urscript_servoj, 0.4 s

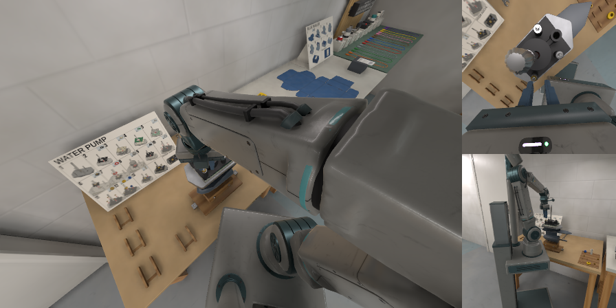R joints -17 -15 38 125 6 62 38, 219 271 339, 10 3 -99, 23 -97 0, 23. Torso joints 464. Base. Head 9 55. Camera -5 162 739, 57 9 -82, 15 -99 0
servoj([-0.2926, -0.2652, 0.6656, 2.1861, 0.1124, 1.0877, 0.6640])
rq_move(203)
set_torso([0.464])
set_base([0.000, 0.000, 0.0000])
set_head([0.1526, 0.9577])

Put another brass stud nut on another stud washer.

servoj([-0.3322, -0.3435, 0.3762, 2.3000, 0.1265, 1.0928, 0.1331])
set_base([0.000, 0.000, 0.0004])
